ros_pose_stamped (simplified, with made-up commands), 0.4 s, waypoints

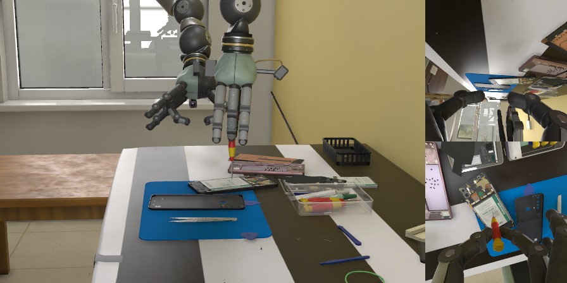R 410 85 809, -6 -10 -99, -12 -99 11, 6, tips 0 -12 144, 23 78 145, 0 11 146, -23 78 145. L 349 270 787, 1 -71 -71, 100 0 0, 29, tips 0 24 129, 23 -102 129, 0 -23 131, -23 -103 129. Base. Camera 321 -1054 1051, 4 97 -22, 100 -4 0
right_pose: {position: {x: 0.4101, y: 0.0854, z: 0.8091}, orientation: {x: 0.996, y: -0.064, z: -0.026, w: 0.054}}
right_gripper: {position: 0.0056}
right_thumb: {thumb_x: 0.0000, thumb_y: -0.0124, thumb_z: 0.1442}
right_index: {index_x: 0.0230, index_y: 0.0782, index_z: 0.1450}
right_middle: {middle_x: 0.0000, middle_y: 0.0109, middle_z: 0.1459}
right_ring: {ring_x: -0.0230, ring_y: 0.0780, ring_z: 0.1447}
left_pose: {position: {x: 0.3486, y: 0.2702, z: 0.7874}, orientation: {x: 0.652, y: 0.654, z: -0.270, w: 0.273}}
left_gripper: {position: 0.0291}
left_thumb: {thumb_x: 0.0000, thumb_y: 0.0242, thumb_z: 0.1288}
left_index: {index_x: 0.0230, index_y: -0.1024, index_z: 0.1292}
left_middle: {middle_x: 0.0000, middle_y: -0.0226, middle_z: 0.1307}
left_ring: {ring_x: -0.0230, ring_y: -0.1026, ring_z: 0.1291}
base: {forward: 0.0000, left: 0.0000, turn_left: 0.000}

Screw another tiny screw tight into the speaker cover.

right_pose: {position: {x: 0.4360, y: 0.1074, z: 0.8073}, orientation: {x: 0.871, y: -0.489, z: -0.044, w: 0.031}}
right_gripper: {position: 0.0000}
right_thumb: {thumb_x: 0.0000, thumb_y: 0.0058, thumb_z: 0.1358}
right_index: {index_x: 0.0230, index_y: 0.0779, index_z: 0.1451}
right_middle: {middle_x: 0.0000, middle_y: -0.0184, middle_z: 0.1296}
right_ring: {ring_x: -0.0230, ring_y: 0.0783, ring_z: 0.1446}
left_pose: {position: {x: 0.3482, y: 0.2701, z: 0.7881}, orientation: {x: 0.652, y: 0.654, z: -0.270, w: 0.272}}
left_thumb: {thumb_x: 0.0000, thumb_y: 0.0241, thumb_z: 0.1288}
left_index: {index_x: 0.0230, index_y: -0.1016, index_z: 0.1300}
left_middle: {middle_x: 0.0000, middle_y: -0.0227, middle_z: 0.1307}
left_ring: {ring_x: -0.0230, ring_y: -0.1026, ring_z: 0.1292}
